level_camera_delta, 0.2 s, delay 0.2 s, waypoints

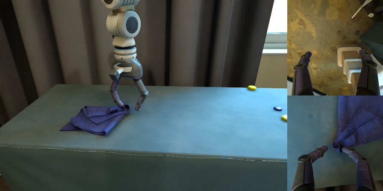R -52 293 543, 0 100 0, -93 0 36, 38, tips 0 -28 146, 0 27 147. L -845 97 195, 0 100 0, 78 0 63, 126, tips 0 75 146, 0 -74 147. Camera 320, -1 44 90, 100 3 0

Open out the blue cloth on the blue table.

R458472457500469500499t500501500i500500500 L500500500500500500500
